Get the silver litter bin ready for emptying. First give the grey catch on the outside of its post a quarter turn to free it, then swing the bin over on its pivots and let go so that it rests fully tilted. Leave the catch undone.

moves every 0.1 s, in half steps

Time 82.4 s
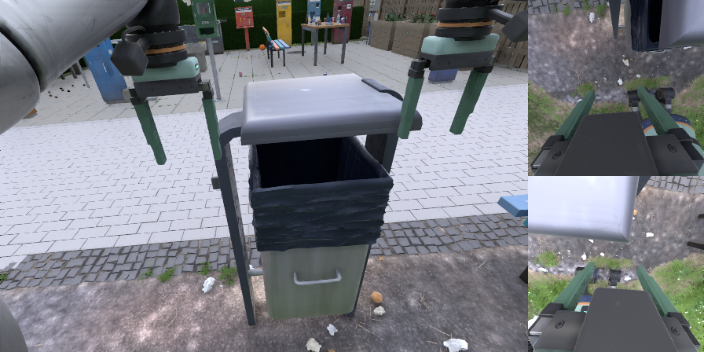C533 R568550349500600499600500505080e597512288 L466548338500600500600500505080e454512272

R500500500500500500460 L500500500500500500460
R495506494501502504500 L496506501503504503500
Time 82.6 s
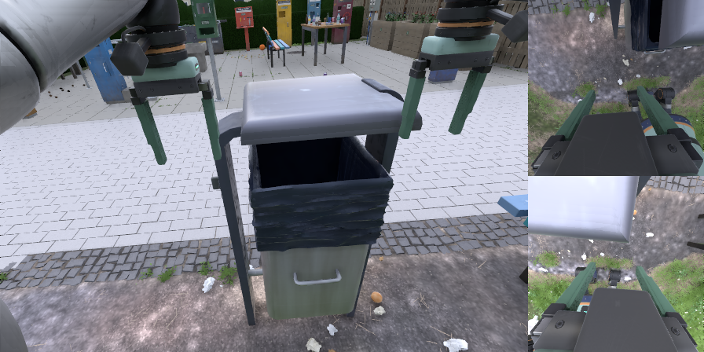C533 R568550349500600499600500505072e597512288 L466548338500600501600500505074e454511272

R485516485501506511500e540492493 L489516503508510507500e471506485
R474530476500510521500e571494491 L478526504518518511500e451510473
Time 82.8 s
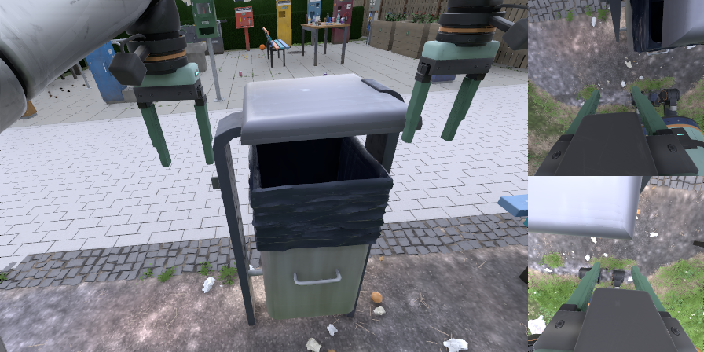C533 R566552347495600500600505502054e601511287 L464550339497600505600503500056e452512271

R464544467501512532500e593500487 L471538506523524513500e435518465
R459558461501516540500 L468542510529528517500e430526461
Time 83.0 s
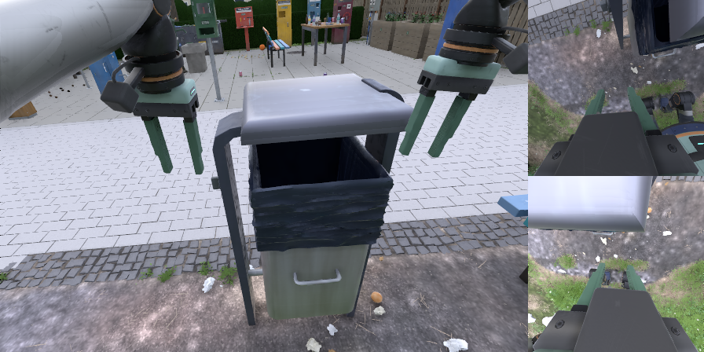C533 R562557343482598501598518497040e611511286 L461555340492599515599509491040e445514267

R457570463502518544500 L466546511530530519500e430536463
R459584467501518546500 L465546515531532522500e432542462
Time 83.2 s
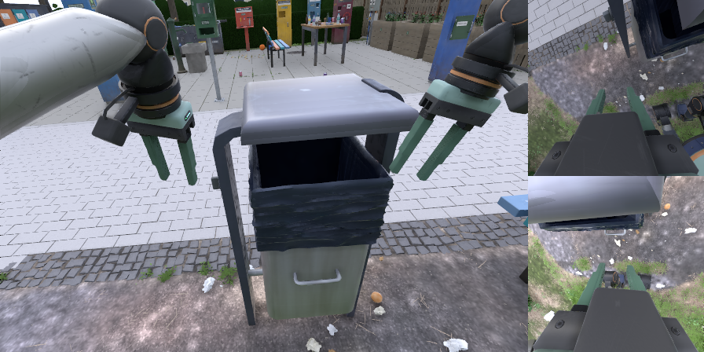C533 R557566339466594504594534491040e622512283 L457560341487595528597518481040e437518263

R467592476501520546500 L468544518531532522500e440546464
R473604484501522546500 L471544523531532522500e444552469
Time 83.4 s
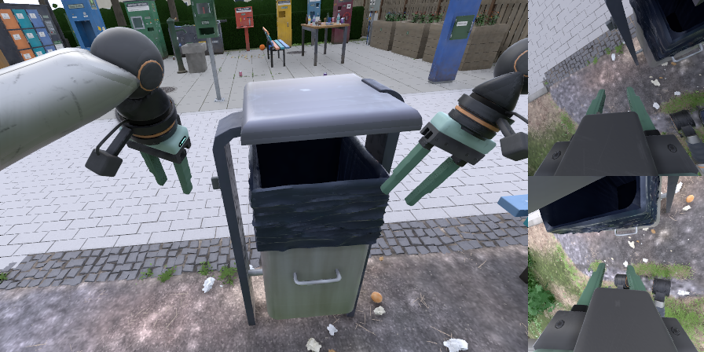C533 R554576337451587508585550484040e632516282 L454564343484590541592529473040e430522259

R480610490502520544500 L473542528531530523500e453552474
R484616497502522542500e566584511 L477544535532528526500e464544479
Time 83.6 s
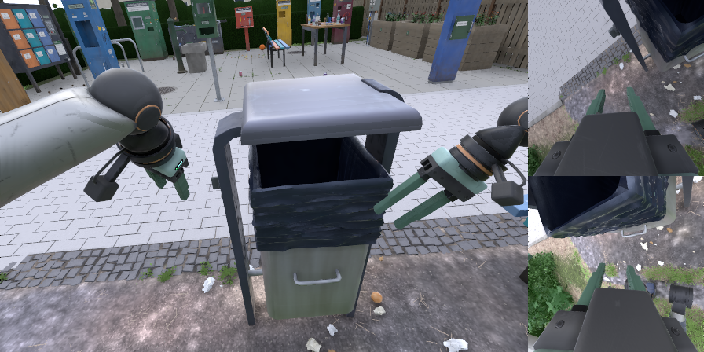C533 R552588336438578513575563478040e639523282 L451569346481583553585541467040e425528256

R486618504505524541500e554590516 L485544544532526528500e474540488
R485618508508526538500 L491544552531526530500e480544503
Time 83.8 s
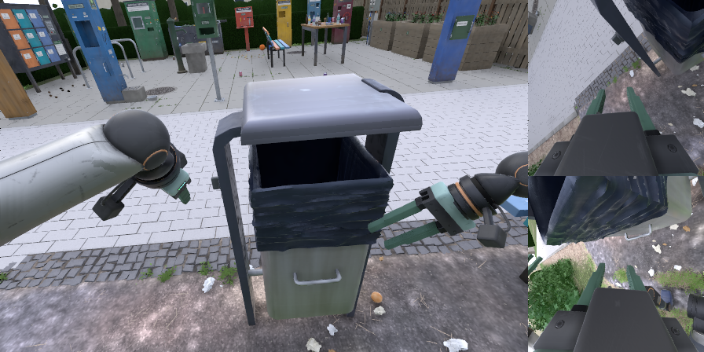C533 R550601336429568521562573472040e645533284 L450574352478574564577554465040e422532255

R485616510509528534500 L496544557530524532500e488540513
R484614512508530529500 L502544559530522532500e495538524
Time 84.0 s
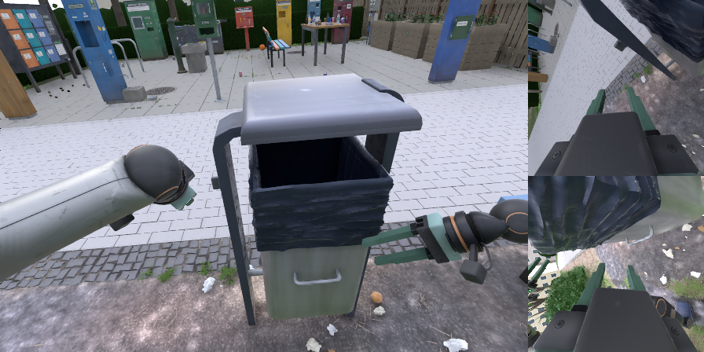C533 R548614337424558530550581469040e647540286 L450579358476563574566566465040e421537256

R482618511508534529500e472576546 L509546561532520534500e499542531
R477612514509538526500e466598546 L511546562530520532500
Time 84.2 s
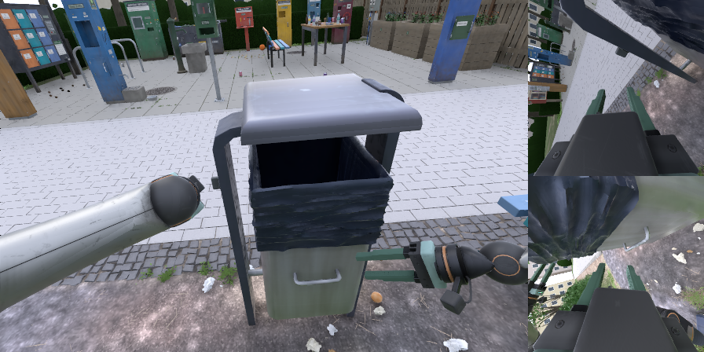C533 R546626338423549541537586465040e644548291 L451584364475551582555577468040e421541260

R477610516510542524500e464624539 L515546563530522534500e503520524
R474598518511544520500e457634527 L513542562532522534500e513540541
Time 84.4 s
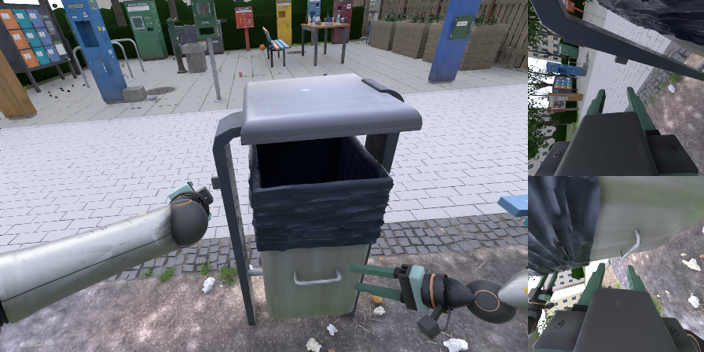C533 R543638339427542555524590464040e640561296 L452589371477539589542587473040e422544264

R470588516512546516500e451640513 L516542561532520534500e511564543
R472566519509544511500e443616504 L514536558530520534500e514566537
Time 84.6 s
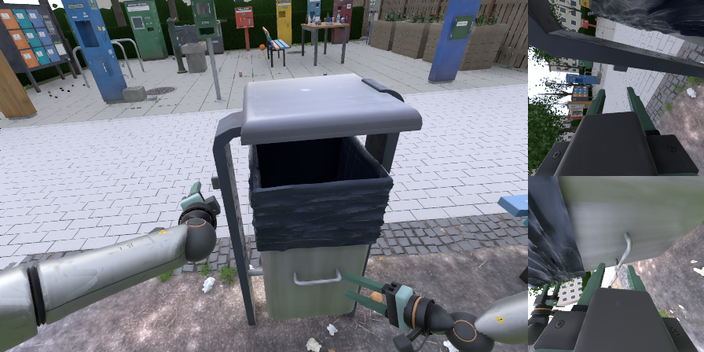C533 R540647341436536568513592464040e635576297 L454594377479526594530594480040e424551268

R478550519506540508500 L515532556532522534500e519556537
R484526520507532506500 L511522549528522531500e518546530
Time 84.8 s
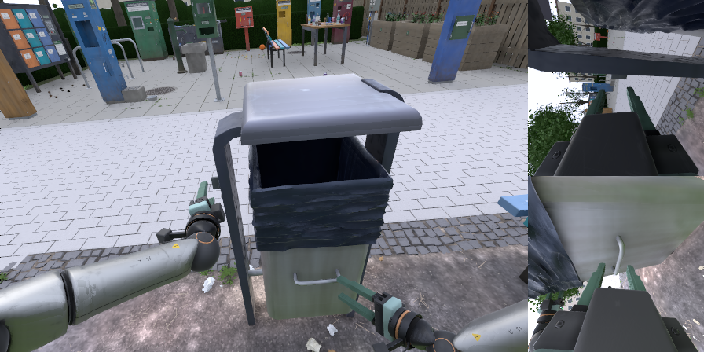C533 R538651343445533577506593465040e629586298 L456597383485513598516598489040e426557272

R489516516505522504500 L509516542525520528500
R495506511502514501500 L506506531519514522500
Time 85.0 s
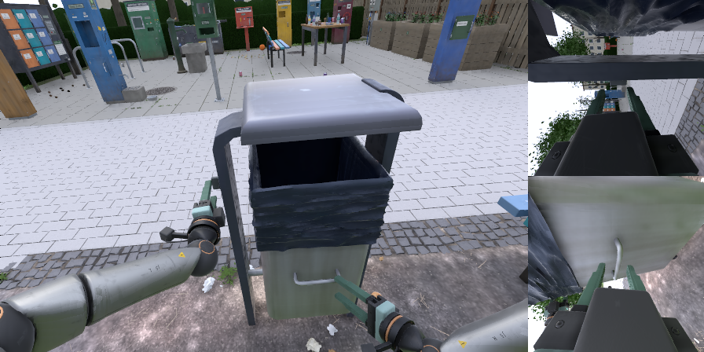C533 R537653344450531581503594466040e624590298 L456599387491504599506600496040e428561275

L505502520512510516500
R499500502500502500500 L503496511508506509500
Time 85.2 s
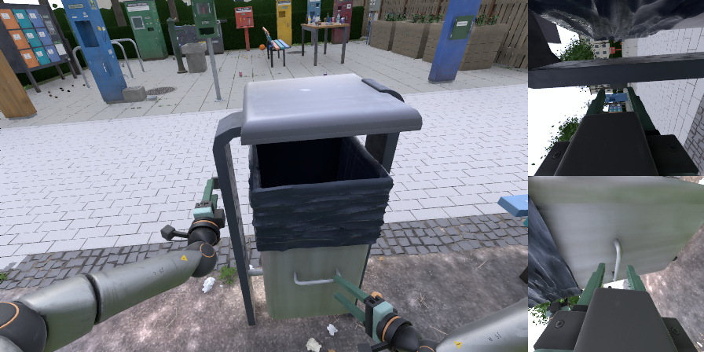C533 R537653345452531582502594466040e623591298 L457599389494500600501600500040e429563276

L501498504505504504500
L499498502
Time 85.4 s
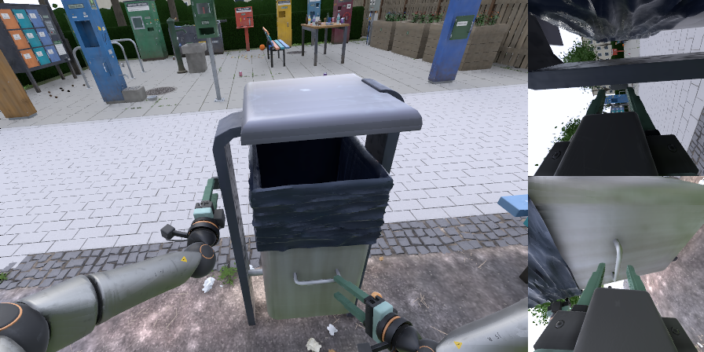C533 R537653345452531582502594466040e623591298 L457599390495498600500600502040e429564277

hold
hold
hold
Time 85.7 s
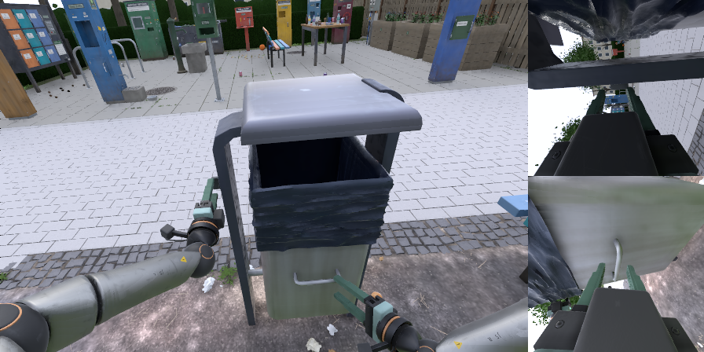C533 R537653345452531582502594466040e623591298 L457598390495498600500600502040e429564276

R490512526 L499500512
R482526549 L499500525500498500500
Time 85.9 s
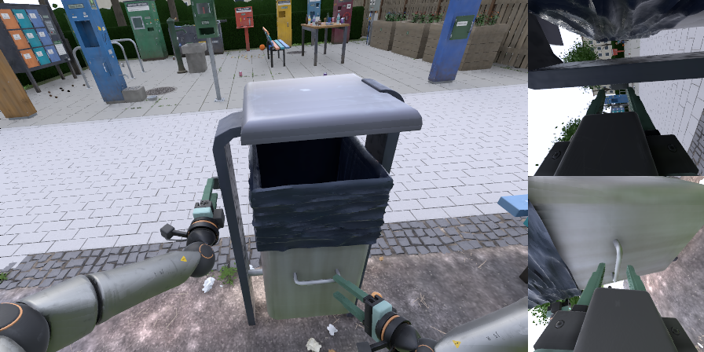C533 R536654347452531582502594466040e622591298 L457598391495498600500600502040e429564277

R477526550 L500500529
R481516538 L499500527
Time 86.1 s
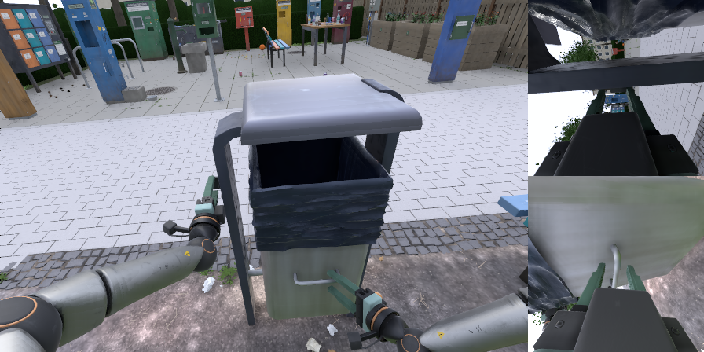C533 R534657352452531582502594466040e618593299 L457598394494498600500600502040e431565279

R483510530 L497500524
R488508521 L498500522
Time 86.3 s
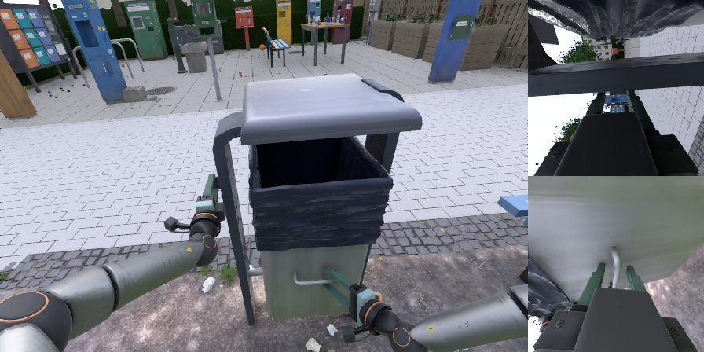C533 R532658355452530582502594466040e616594299 L457598396494499600500600502039e432565280

L499498527
L498498535
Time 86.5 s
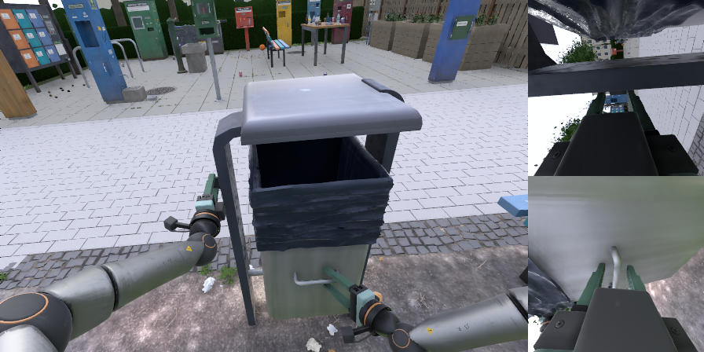C533 R532658355452529583502594467040e615594299 L457599396494499600500600501039e433565280

L498498543e525502522
R491506516496498499500 L498500535e525500522
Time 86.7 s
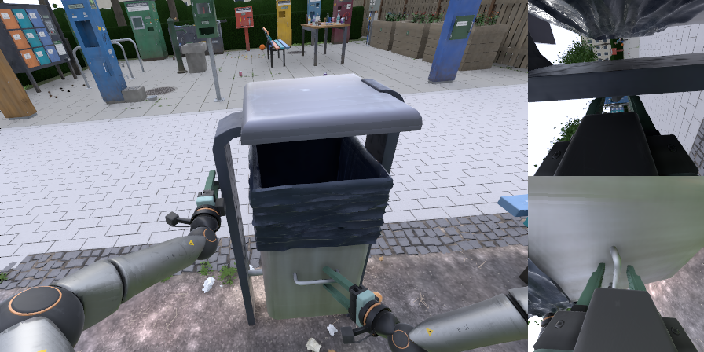C533 R532658355452529583501595468041e615595299 L456598401494499600500600501040e435566283

L499500518e515500513
L499504512500500500460e507508506
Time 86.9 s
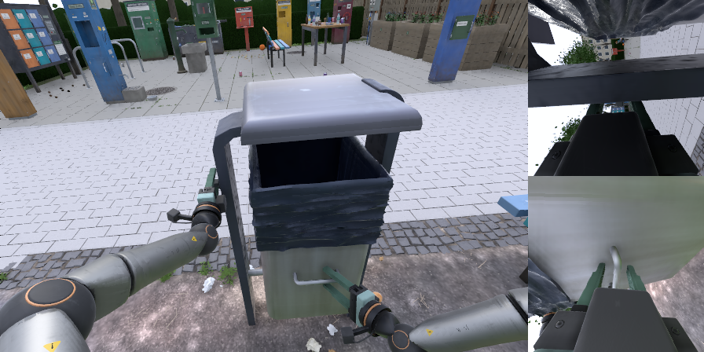C533 R532658355452528583501595468041e615595298 L456598403494498600500600502040e437566284

L498512508500500500500e505508504
L499516504
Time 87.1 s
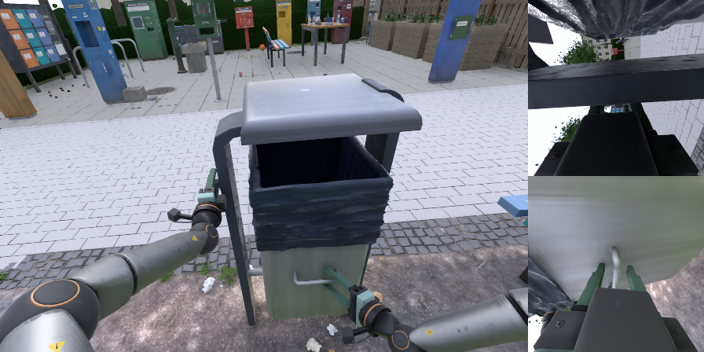C533 R532658355452528583501595468041e615595298 L456599403494498600500600502031e438567285

L500510500
hold
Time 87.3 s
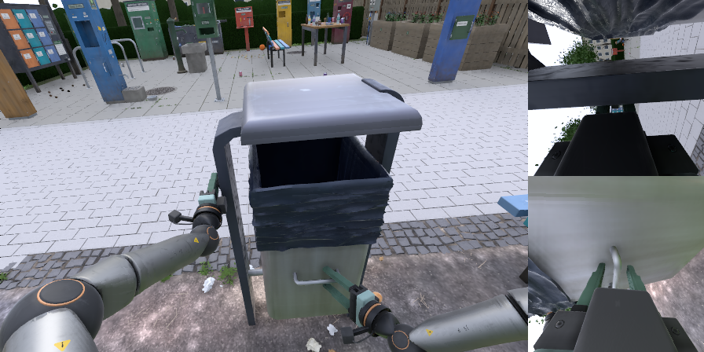C533 R532658355452528583501595468041e615595298 L456600403494498600500600502013e438567285

hold
hold
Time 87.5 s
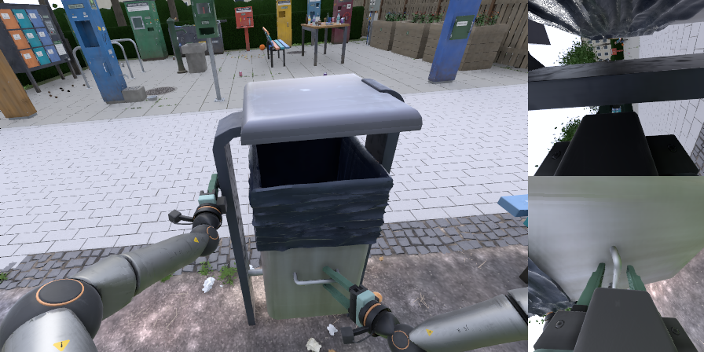C533 R532658355452528583501595468041e615595298 L456600403494499600499600501012e438567285

R492506512494498498460 L499500502502500499512
R495504509
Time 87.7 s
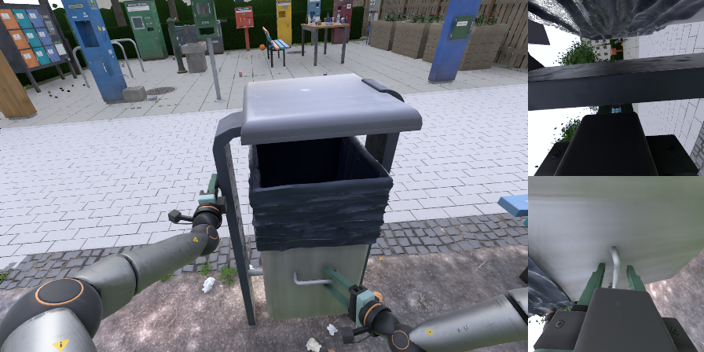C533 R532657356452528583501595469036e615595298 L456600404494499600500600501017e438567285

hold
L501502496500500500532
